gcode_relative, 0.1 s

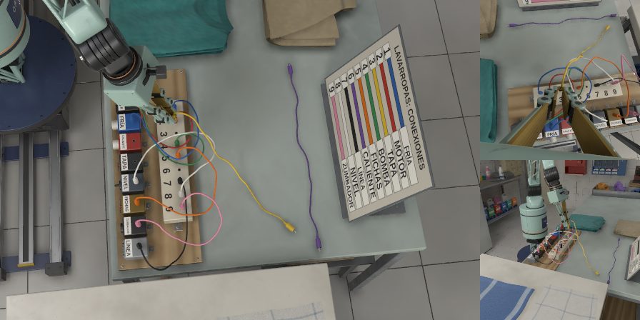R 596 -551 161, 33 -8 -94, -27 -96 -1, 11. Base. Camera 644 -1233 1686, 7 33 -94, 99 -11 4

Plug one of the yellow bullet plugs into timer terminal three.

G91 G1 X0.5 Y-0.6 Z-12.2 A0.3 B0.1 C0.0 S0.0
